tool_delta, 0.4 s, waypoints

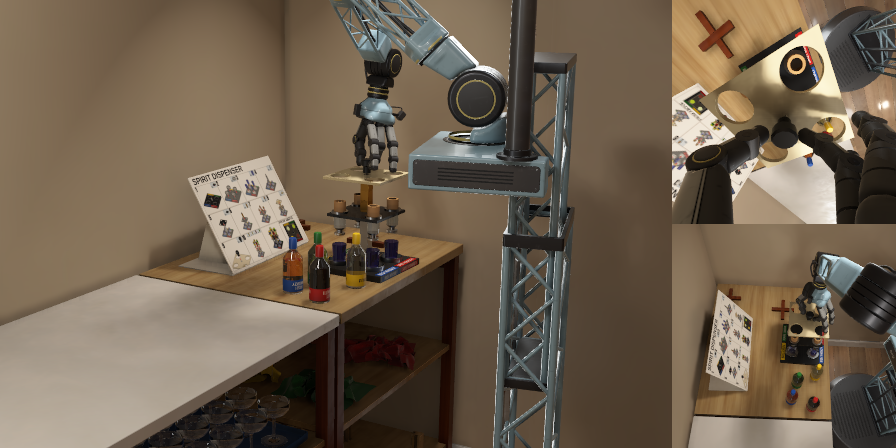R 90 511 2796, -16 98 -9, 46 -1 -89, 38, tips 0 -32 176, 30 96 175, 0 29 178, -30 98 175. Base. Camera 827, 0 24 97, 100 -1 0

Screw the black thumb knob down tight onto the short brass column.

R500499500490513412504t500498500i500520489m500502500r500518489 B500500500
